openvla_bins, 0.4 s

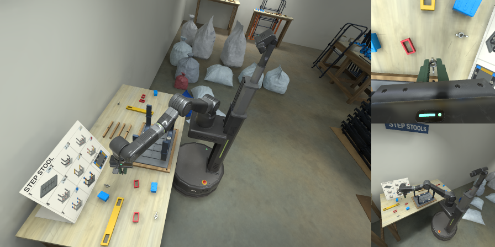R -343 265 1037, -16 71 68, -99 -9 -14, 15. Base. Camera 1047, 16 -71 -68

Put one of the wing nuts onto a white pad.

165 60 96 123 148 148 0 128 128 128
